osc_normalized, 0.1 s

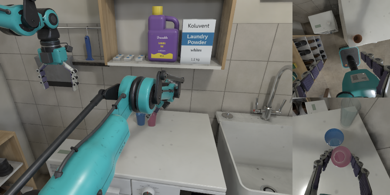R 835 -211 67, 25 43 -87, 87 -50 1, 59. L 522 106 341, 0 0 -100, 0 -100 0, 116. Camera -77 -346 620, 89 16 -43, 17 -98 -1

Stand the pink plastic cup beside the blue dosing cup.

[0.000, 0.002, 0.000, 0.004, 0.001, 0.000, -0.50, 0.000, 0.000, 0.000, 0.000, 0.000, 0.000, -1.00]
